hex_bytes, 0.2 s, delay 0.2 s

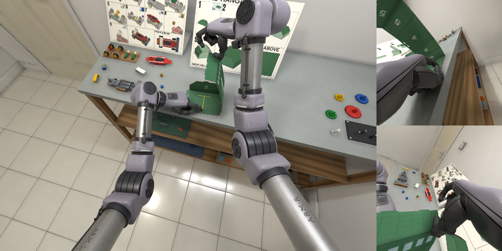R 73 404 489, -20 97 11, -69 -22 69, 24, tips 16 19 109, 23 73 110, 5 44 75, -11 40 66, -27 38 59. L -2 637 374, 39 92 0, -90 38 -20, 0, tips 33 -78 95, 26 -110 121, 5 -40 64, -11 -37 59, -27 -36 55. Base. Head -3 64. Camera 1401, 0 90 44, 100 0 0

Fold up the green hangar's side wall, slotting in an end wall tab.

80D81D809800800800BFC800800800800800800800800800800800800800800800800800800800800800FFF800800800800800800800800800800800800800800800800800800800800
